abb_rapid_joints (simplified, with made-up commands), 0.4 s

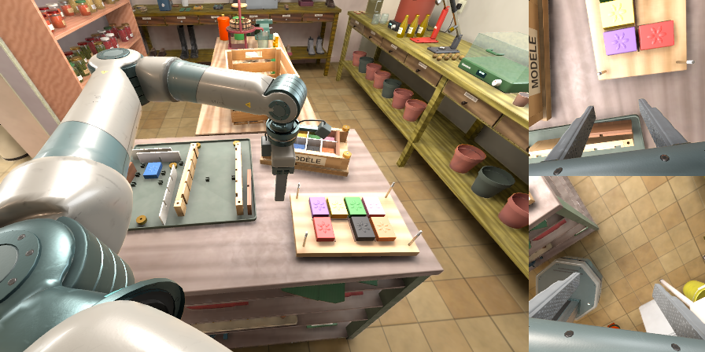R joints 101 73 -87 130 -80 98 -123, 432 -379 1031, 0 0 -100, 0 -100 0, 128. L joints 93 53 -92 128 -94 91 20, 501 259 962, 8 6 -99, -81 -58 -10, 76. Torso joints 695. Base. Head 34 45. Camera 122 46 1423, 58 40 -71, 56 -83 0
T_ROB_R: MoveAbsJ [100.6,73.5,-87.5,129.8,-79.6,97.6,-122.9], v10, fine, tool0;
T_ROB_R: g_MoveTo 128.0;
T_ROB_L: MoveAbsJ [93.5,52.7,-92.4,127.5,-93.9,90.9,20.5], v10, fine, tool0;
T_ROB_L: g_MoveTo 76.3;
Set_torso [694.7];
Set_base [0.0,0.0,0.0];
Set_head [34.3,44.7];

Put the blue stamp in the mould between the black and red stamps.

T_ROB_R: MoveAbsJ [99.7,73.5,-87.0,129.9,-80.0,97.6,-122.8], v10, fine, tool0;
T_ROB_L: MoveAbsJ [92.6,70.3,-91.6,127.5,-92.9,90.4,3.4], v300, fine, tool0;
Set_torso [698.1];
Set_base [-0.2,0.1,0.0];
